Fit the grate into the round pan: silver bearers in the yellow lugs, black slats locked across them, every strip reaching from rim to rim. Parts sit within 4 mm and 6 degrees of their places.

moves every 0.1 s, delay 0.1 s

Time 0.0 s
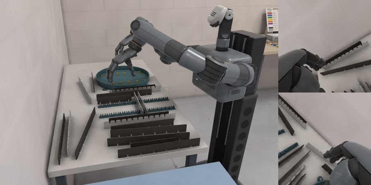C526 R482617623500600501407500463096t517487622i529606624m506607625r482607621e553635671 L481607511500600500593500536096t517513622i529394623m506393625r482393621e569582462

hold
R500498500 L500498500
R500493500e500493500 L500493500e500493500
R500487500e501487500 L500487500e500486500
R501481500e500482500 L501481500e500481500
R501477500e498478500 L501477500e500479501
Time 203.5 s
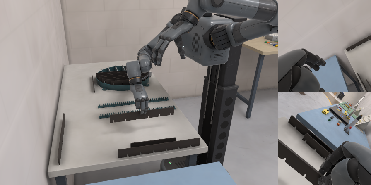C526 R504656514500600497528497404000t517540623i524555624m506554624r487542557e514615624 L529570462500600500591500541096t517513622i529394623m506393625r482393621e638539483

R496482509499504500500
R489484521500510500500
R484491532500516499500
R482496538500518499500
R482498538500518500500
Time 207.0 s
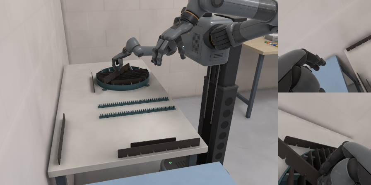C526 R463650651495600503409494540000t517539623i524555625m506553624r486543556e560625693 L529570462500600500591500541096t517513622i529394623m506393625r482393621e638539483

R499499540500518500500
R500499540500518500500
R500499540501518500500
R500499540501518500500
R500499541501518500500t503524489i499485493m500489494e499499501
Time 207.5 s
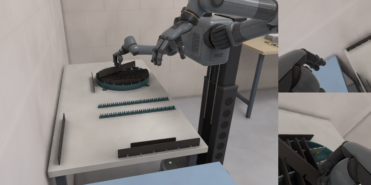C526 R462650671495600504426494567000t517539623i524555625m506553624r486543556e562626693 L529570462500600500591500541096t517513622i529394623m506393625r482393621e638538483

R501498541501518500500e497498502
R501498540501518500500e496499501
R501499540501518500500e495500499
R501501539501518500500e494499499
R502505535501516500500e494499499
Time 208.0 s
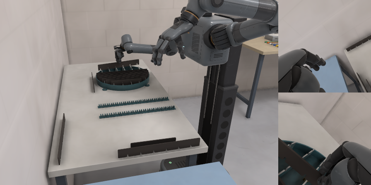C526 R462650694497600506453494588000t517539623i524554625m506553624r486543556e561626693 L529570462500600500591500541096t517513622i529394623m506393625r482393621e638539483

R502510522501510500500e498501499
R501513508500504500500e501502498
R500508501e501501499
R501501499501500500500
R501498499
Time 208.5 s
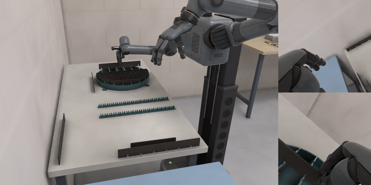C526 R463656707498600506472493596000t517539623i524554625m506553624r486543556e560626692 L529570462500600500591500541096t517513622i529394623m506393625r482393621e638539483

hold
hold
hold
R502499499
R504499499501499501500
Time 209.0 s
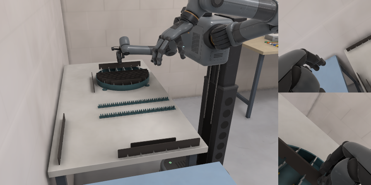C526 R463656707498600507472493596000t517539623i524554625m506553624r486543556e560626692 L529570462500600500591500541096t517513622i529394623m506393625r482393621e638539483

R504499499502499502500
R502501499
R500502499
R500503500
R500503500
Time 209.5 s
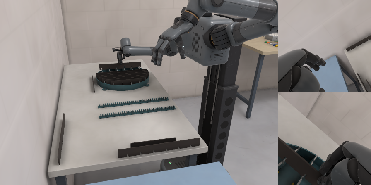C526 R464657706497600509471490595000t517539623i524554625m506553624r486543556e562626692 L529570462500600500591500541096t517513622i529394623m506393625r482393621e638539483

R501503500
R501503499
R501504499
R500504500
R500504500
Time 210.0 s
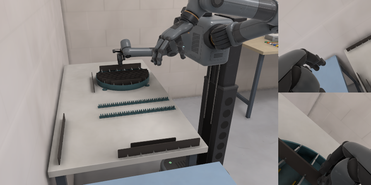C526 R464660706497600509471490595000t517539623i524554625m506553624r486543556e563627692 L529570462500600500591500541096t517513622i529394623m506393625r482393621e638539483

R501504499
R501504499
R501503500
R500503500
R500504500
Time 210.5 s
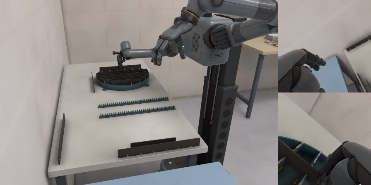C526 R464663706497600509471490595000t517539623i524554625m506553624r486543556e563628691 L529570462500600500591500541096t517513622i529394623m506393625r482393621e638539483

R500503500
R501501500
hold
hold
R500501500t502518492i499488495m500491495
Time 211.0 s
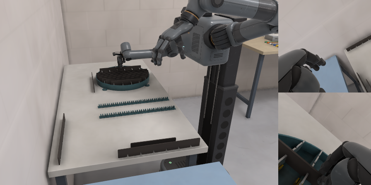C526 R464665707497600509471490595000t517539623i524554625m506553624r486543556e564628691 L529570462500600500591500541096t517513622i529394623m506393625r482393621e638539483

R500500501t500506498i500496499m500497499
Rt500499500i500501500m500501500
Rt500499500i500501500m500501500
Rt500499500i500502500m500502500
Rt500499500i500502500m500503500
Rt500497500i500504500m500504500
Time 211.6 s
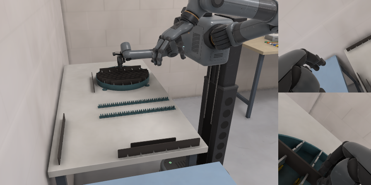C526 R464665707497600509471490595002t517536623i524556625m506555625r486543556e563628691 L529570462500600500591500541096t517513622i529394623m506393625r482393621e638539483

hold
hold
R500492500i500501500m500502500r500498504
R499483499500499500500r500497506
R495478495499495500500r500498508e495494507
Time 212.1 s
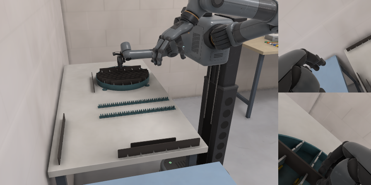C526 R464664707497600509471490595009t517534623i525560625m506559625r487542557e563628691 L529570462500600500591500541096t517513622i529394623m506393625r482393621e638539483

R489478489499490499500
R481486480498482498500r500500504
R473495472496475498500
R469499469496472498500
R468500468497471498500
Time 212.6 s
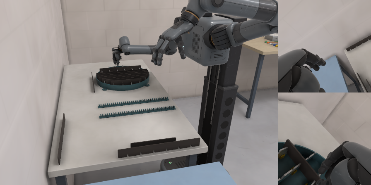C526 R456655698497600505447495584010t517534623i525560625m506560625r487540566e559625694 L529570462500600500591500541096t517513622i529394623m506393625r482393621e638539483

R469500468497471498500e480490503
R469500468497471497500e478489502
R468500468497471497500e474489498
R468501468497471497500
R469501467498471497500
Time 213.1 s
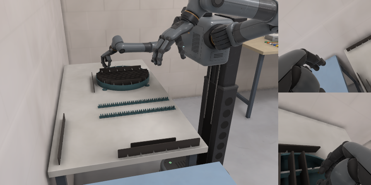C526 R438655681503600500410503544010t517534623i525560625m506560625r487540566e547619694 L529570462500600500591500541096t517513622i529394623m506393625r482393621e638539483

R468500467499472497500
R468500466499471496500
R469501467499472496500
R473506472500476498500
R479511477500481499500
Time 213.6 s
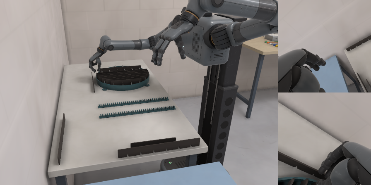C526 R421655664512599502401512492010t517534623i525560625m506560625r487540566e527613687 L529570462500600500591500541096t517513622i529394623m506393625r482393621e638538483

R489515487500489499500
R497516496
R500510500
R501503500
hold
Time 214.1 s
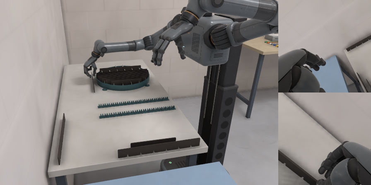C526 R416662658513599505404514475010t517534623i525560625m506560625r487540566e520612680 L529570462500600500591500541096t517513622i529394623m506393625r482393621e638538483

R500500500
hold
hold
R501505502
R501509503
R501511503
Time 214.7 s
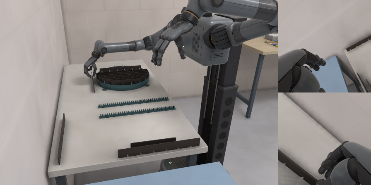C526 R416662658513599504404513475010t517534623i525560625m506560625r487540566e521612680 L529570462500600500591500541096t517513622i529394623m506393625r482393621e638538483

R500510502
R500510501
R500508500
R501508500
R501507500
